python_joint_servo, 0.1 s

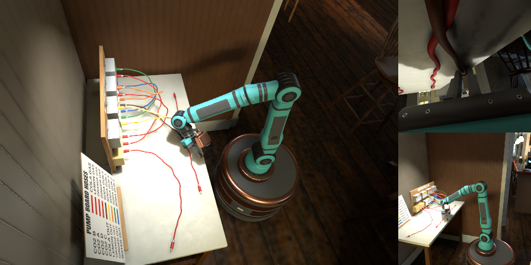R joints 15 4 119 33 94 -143, 533 1 16, -36 65 -67, -87 -49 -1, 13. Camera 907 649 1229, -28 -52 -81, -94 31 12
arm.servo_j([0.253, 0.069, 2.082, 0.569, 1.634, -2.502])
arm.gripper.move(0.013)

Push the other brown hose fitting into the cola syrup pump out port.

arm.servo_j([0.254, 0.067, 2.080, 0.569, 1.637, -2.501])
arm.gripper.move(0.000)
